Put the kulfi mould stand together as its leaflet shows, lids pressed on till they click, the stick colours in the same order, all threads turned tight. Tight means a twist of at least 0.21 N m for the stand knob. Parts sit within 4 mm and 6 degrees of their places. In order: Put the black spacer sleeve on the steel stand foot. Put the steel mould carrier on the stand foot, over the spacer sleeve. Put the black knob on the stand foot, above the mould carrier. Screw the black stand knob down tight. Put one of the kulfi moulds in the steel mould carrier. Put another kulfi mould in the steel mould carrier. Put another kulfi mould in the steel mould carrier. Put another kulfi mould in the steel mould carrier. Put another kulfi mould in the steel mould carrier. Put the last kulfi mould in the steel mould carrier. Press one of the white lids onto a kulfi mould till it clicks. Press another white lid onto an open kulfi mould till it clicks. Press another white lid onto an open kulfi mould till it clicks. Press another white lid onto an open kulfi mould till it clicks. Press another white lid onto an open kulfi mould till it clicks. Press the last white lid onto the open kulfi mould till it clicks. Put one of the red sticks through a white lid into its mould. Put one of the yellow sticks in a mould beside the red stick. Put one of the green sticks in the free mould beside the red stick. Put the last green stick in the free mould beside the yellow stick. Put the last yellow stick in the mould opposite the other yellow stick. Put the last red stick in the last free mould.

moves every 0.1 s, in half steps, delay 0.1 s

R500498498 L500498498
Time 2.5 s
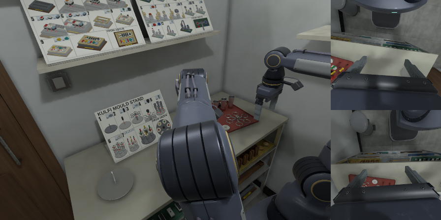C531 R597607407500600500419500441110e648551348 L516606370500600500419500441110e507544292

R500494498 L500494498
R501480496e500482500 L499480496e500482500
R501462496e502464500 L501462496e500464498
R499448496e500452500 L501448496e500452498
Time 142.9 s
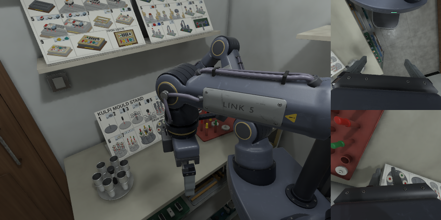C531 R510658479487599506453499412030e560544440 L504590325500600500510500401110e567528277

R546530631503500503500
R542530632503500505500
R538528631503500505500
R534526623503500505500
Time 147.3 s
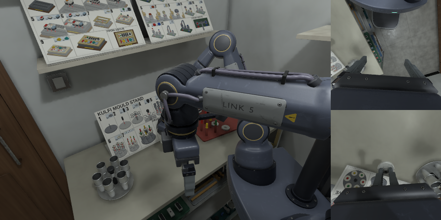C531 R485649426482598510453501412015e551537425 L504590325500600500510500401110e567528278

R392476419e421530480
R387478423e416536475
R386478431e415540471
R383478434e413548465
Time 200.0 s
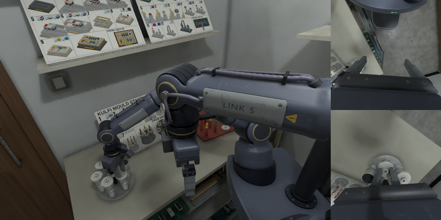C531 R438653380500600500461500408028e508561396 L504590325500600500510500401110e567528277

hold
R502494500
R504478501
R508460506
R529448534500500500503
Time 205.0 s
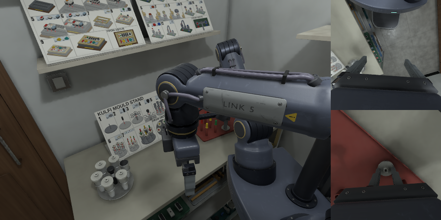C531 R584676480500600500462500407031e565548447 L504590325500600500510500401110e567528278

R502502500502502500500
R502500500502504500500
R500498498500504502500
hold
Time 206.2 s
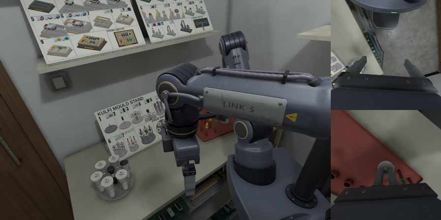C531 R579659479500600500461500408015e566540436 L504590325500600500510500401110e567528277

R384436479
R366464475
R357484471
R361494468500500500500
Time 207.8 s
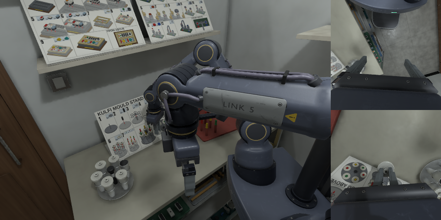C531 R475647437501600500461500408015e538541422 L504590325500600500510500401110e567528277

R397498399
R401496398
R405496397
R410496402
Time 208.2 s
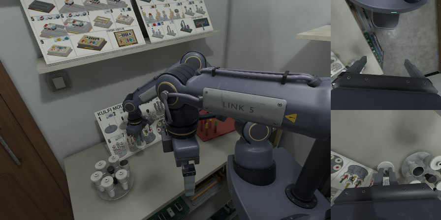C531 R454646417500600500461500408015e524548414 L504590325500600500510500401110e567528277

R433498426
R457498451
R482498476
hold
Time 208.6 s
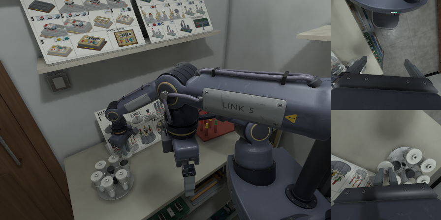C531 R441646403500600500461500408015e513556405 L504590325500600500510500401110e567528277

R502498500
hold
R501498498
R497500486
R490504476
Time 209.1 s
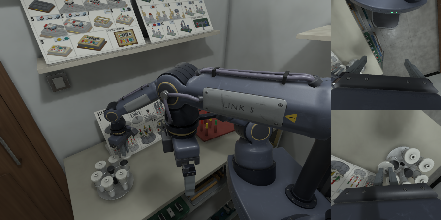C531 R441646403500600500461500408015e513556404 L504590325500600500510500401110e567528277

R486516468
R487524470
R493526479
R498520492
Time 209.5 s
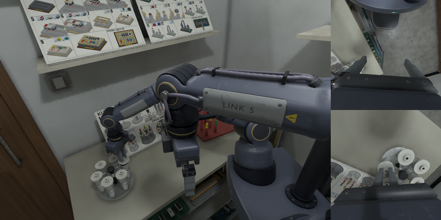C531 R438650397500600500461500408015e510559401 L504590325500600500510500401110e567528277

R502520500
R502520501
R502520500
R504524499
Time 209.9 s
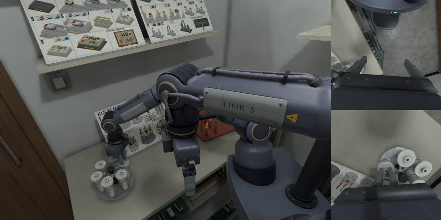C531 R437653397500600500461500408015e508561401 L504590325500600500510500401110e567528277

hold
hold
R504516501
R504510501
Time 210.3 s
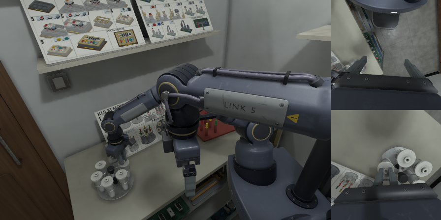C531 R437654396499600500461500408015e508561401 L504590325500600500510500401110e567528278

R504504501
R504500501
hold
R504500499
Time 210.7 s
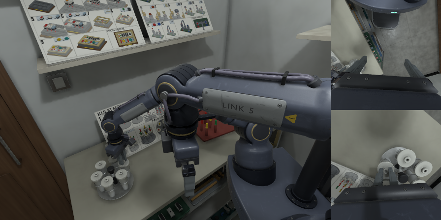C531 R437653397500600500461500408015e508561401 L504590325500600500510500401110e567528277

hold
hold
R504498499500500500513
hold
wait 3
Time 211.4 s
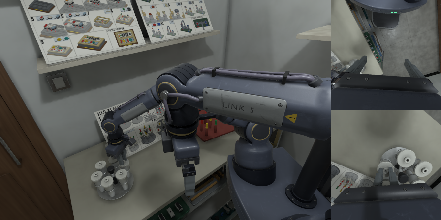C531 R437653396500600500461500408023e509561401 L504590325500600500510500401110e567528277

R502494500
R502478501
R508462506
R528450532500500502500
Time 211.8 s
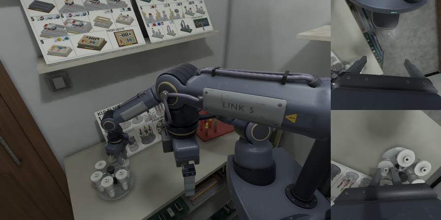C531 R438651397500600500461500408028e509560401 L504590325500600500510500401110e567528277

R552450561501500504497
R573468587501500506500
R586490601503500505500
R591504605503500505500
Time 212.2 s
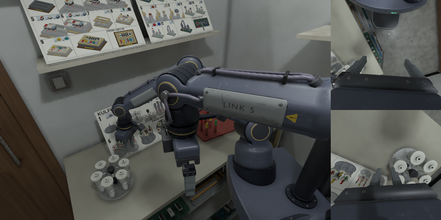C531 R449643410497600501461499408026e519550407 L504590325500600500510500401110e567528277

R591506603503500505500
R595506604503500505500
R596504600503500505500
R600504599503500505500
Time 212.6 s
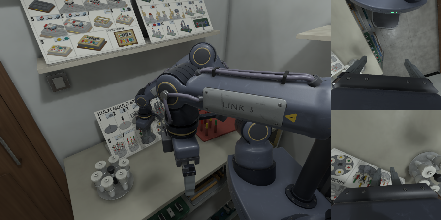C531 R467645432492600503461500408025e533542417 L504590325500600500510500401110e567528277

R599506593503500505500
R603506592503500505500
R604504590503500505500
R605504586501500506500
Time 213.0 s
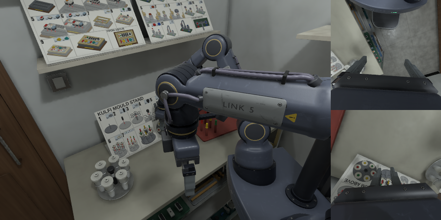C531 R488646452488599505461500408025e547538424 L504590325500600500510500401110e567528277

R609504585501500506500
R611506582503502505500
R612504578503502505500
R615504577503500505500
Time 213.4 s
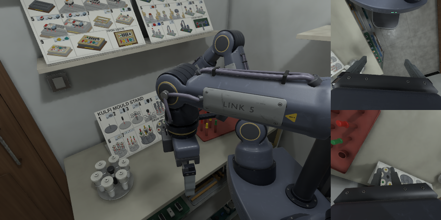C531 R509648469484599506460499408025e559535426 L504590325500600500510500401110e567528277

R616504573503498505500
R618506572503500505500
R618504570503500505500
R615504567503500505500
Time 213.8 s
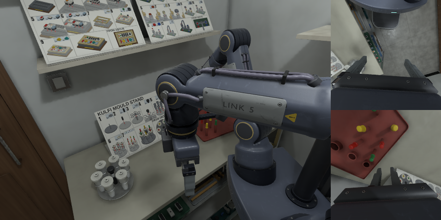C531 R533649485480598508460499408025e565535429 L504590325500600500510500401110e566528278

R608504562503498505500
R583504546503498503500
R557502529503500503500
R526500512
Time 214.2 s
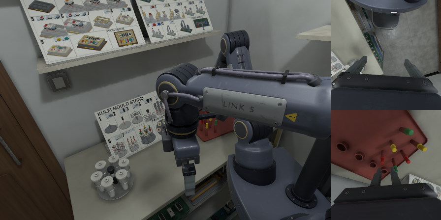C531 R552650496476597510461500408025e567538434 L504590325500600500510500401110e567528278

hold
R501498498
hold
hold
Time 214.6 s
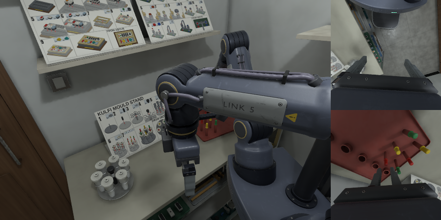C531 R554650497476596510460500408025e568539435 L504590325500600500510500401110e567528277

hold
R501510498
R501524498
R503538495
R503540497
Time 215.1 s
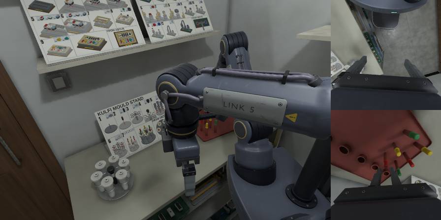C531 R554654497476597510460500408025e567540437 L504590325500600500510500401110e567528278

R503534497502496500500
R501524498501494498500
R501514498
R500508500500498500475
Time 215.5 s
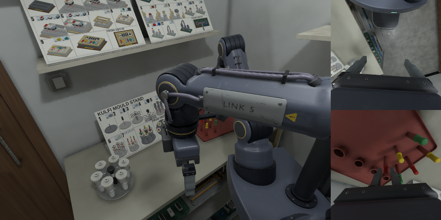C531 R555660497477597510463500407025e566543441 L504590325500600500510500401110e567528277

R502502500500502502500
R501498498500506502500
hold
R501498498
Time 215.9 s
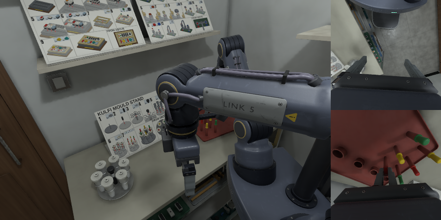C531 R554661497476597511461500408011e566544442 L504590325500600500510500401110e567528277

hold
R502496500
R502478500
R501454498
R501416498
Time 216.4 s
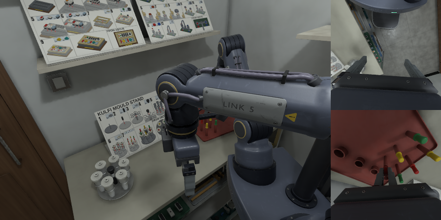C531 R554659497476597511461500408011e566543441 L504590325500600500510500401110e567528277

R495388495
R467384483
R434406467
R402442452
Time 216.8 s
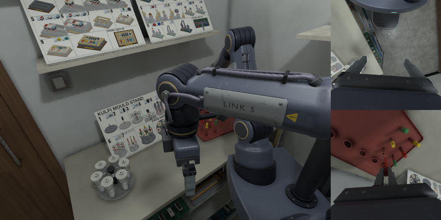C531 R550638495476596511461501408011e569534428 L504590325500600500510500401110e567528277

R381468440498500500500
R373488434
R375494436
R376496431
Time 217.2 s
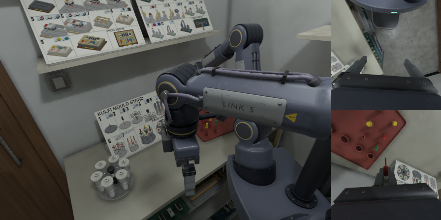C531 R526632483476597510461500408011e572531421 L504590325500600500510500401110e566528278

R376496429
R377494427
R379496424
R385496423
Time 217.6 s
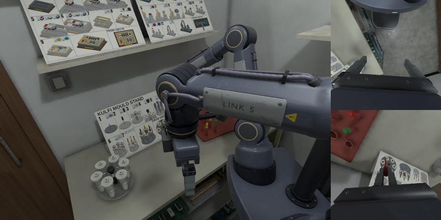C531 R500632469476597510461500408011e568532423 L504590325500600500510500401110e567528278

R386496419
R387494414500500500500
R390494409
R393494407e430524500
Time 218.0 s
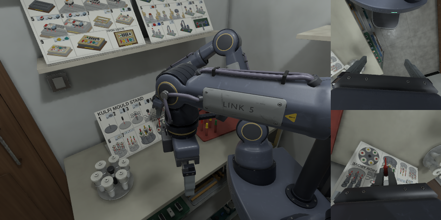C531 R477631453477597510461500408011e557535425 L504590325500600500510500401110e567528278

R394496404
R396496402
R399496397
R407496397
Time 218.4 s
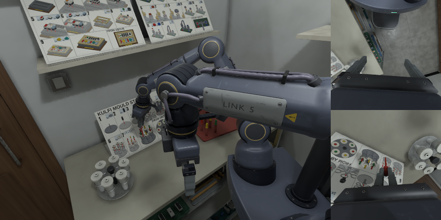C531 R455631433477597510461500408011e542540423 L504590325500600500510500401110e567528277

R409494395
R408494391
R412496392
R413496387
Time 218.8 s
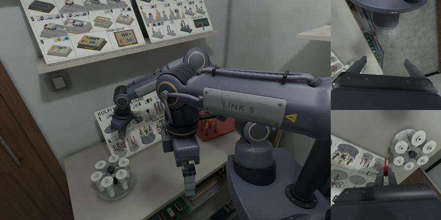C531 R436630412477597510460500408011e525547415 L504590325500600500510500401110e567528277

R415496387
R419496388
R426496397
R443496419
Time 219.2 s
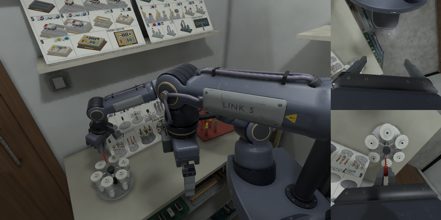C531 R418630389477597510461500408011e510559400 L504590325500600500510500401110e567528277

R463498447
R482496476
hold
hold
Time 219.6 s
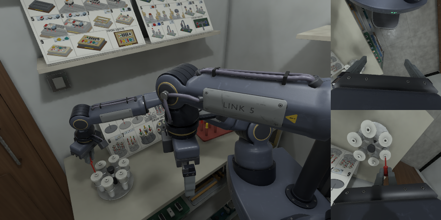C531 R411629379477597510461500408011e502571389 L504590325500600500510500401110e567528277

hold
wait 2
R504498501
R506498501
hold
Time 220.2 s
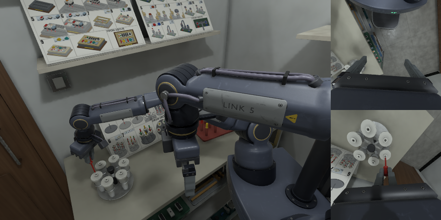C531 R411629379477597510461500408011e502570389 L504590325500600500510500401110e567528277

hold
hold
R502510500501500504500
R502520500503500505500
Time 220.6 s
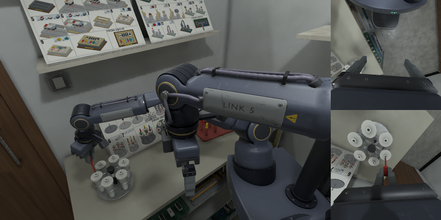C531 R411629379477597510461500408011e502570389 L504590325500600500510500401110e567528277

R502522501
R502520500
R502532500
R504550499
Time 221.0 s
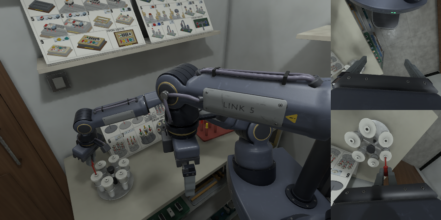C531 R411634379474596512461500408011e503569390 L504590325500600500510500401110e567528277

R504558499
R502556500
R502542500
R504526501
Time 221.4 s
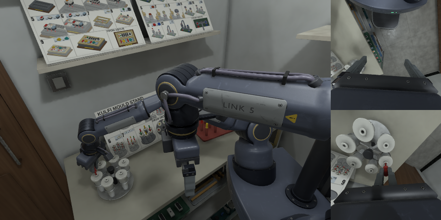C531 R411645379474596512460501408011e501572390 L504590325500600500510500401110e567528277

R504510501
R502502500
hold
hold
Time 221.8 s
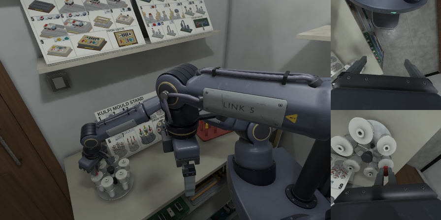C531 R411648380474596512461500408011e501573390 L504590325500600500510500401110e567528277

R504498499500500500513
hold
hold
hold
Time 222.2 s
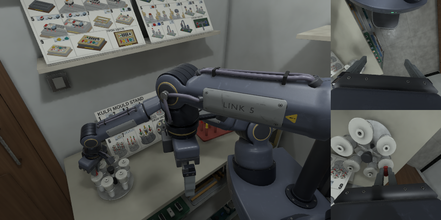C531 R411648379474596511461500408011e501573390 L504590325500600500510500401110e567528277

hold
R502494500
R502478500
R502456500
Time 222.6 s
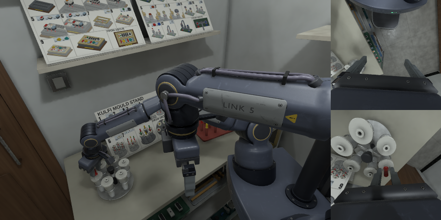C531 R411648379474596512461501408024e501573390 L504590325500600500510500401110e567528277

R502418501
R508392508
R535404541e534444537
R564440577
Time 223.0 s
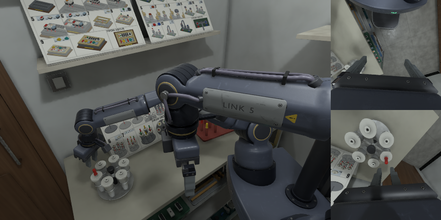C531 R412631380474596511461500408024e503568390 L504590325500600500510500401110e567528277

R583476603
R587500604
R589514604500500498500
R591518605
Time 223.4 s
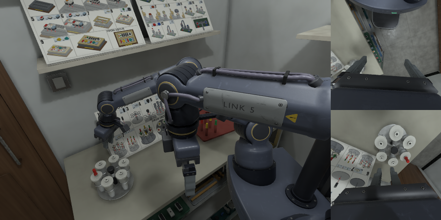C531 R428627401474596511461500408024e517552405 L504590325500600500510500401110e567528277

R594518607
R597518602
R600518599
R599518593500500498500
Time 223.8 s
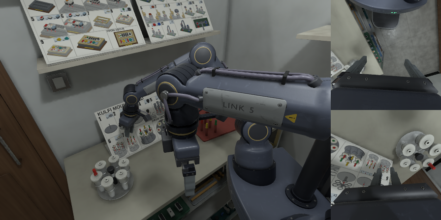C531 R447631422474596511461500408024e532543417 L504590325500600500510500401110e567528277

R602518590
R608518589
R609518583
R612518580
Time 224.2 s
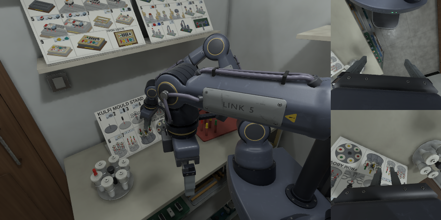C531 R468635441475596511461500408024e547538424 L504590325500600500510500401110e567528277

R617518576
R618518572
R619518566500500498500
R624518562
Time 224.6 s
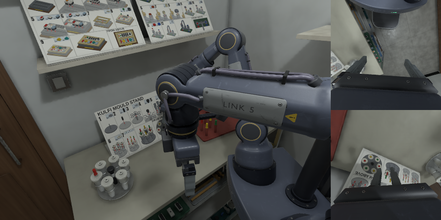C531 R491640457475596511461500408024e560534425 L504590325500600500510500401110e567528277

R625518558
R627518556
R628518553
R632518550
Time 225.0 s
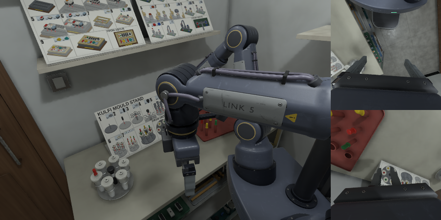C531 R516644469475596511460500408024e569532423 L504590325500600500510500401110e567528278

R631518546500500498500
R630518543
R625518542
R618516537
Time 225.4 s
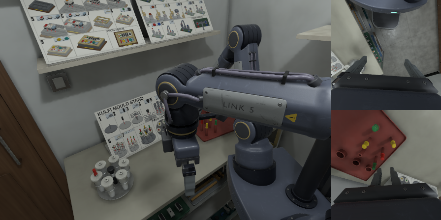C531 R543648479476597510460500408024e571532423 L504590325500600500510500401110e566528278

R591512527
R561508516
R531504507
hold
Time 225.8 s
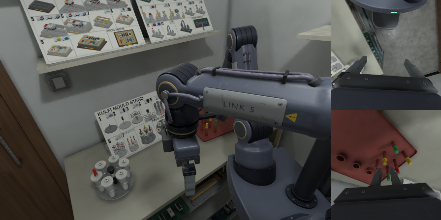C531 R560650484476597510460500408024e571534427 L504590325500600500510500401110e567528278

hold
hold
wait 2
R499498496
hold
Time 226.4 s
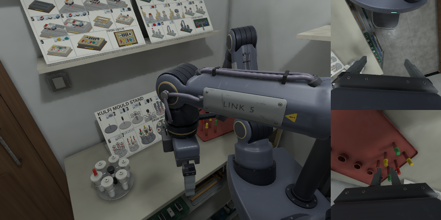C531 R560650484476597510460500408024e571534428 L504590325500600500510500401110e567528278

hold
hold
R501510498
R501524498
R501536498
